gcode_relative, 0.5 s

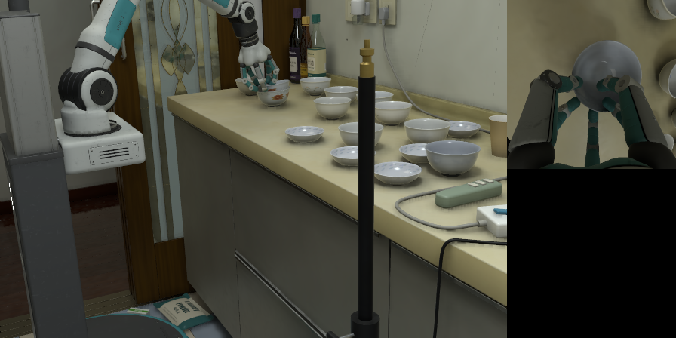R 671 249 343, 33 13 -94, 20 -98 -7, 46, tips 0 -35 146, 26 -9 146, 16 22 147, -15 27 146, -26 -8 146. Base. Camera -220 -1626 695, 39 87 -30, 91 -42 -5

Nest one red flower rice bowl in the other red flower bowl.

G91 G1 X1.5 Y-1.9 Z5.3 A3.8 B-3.2 C-5.0 S48.4
M100 (thumb) 0.0 5.8 0.8
M100 (ring) 0.0 -4.2 0.2
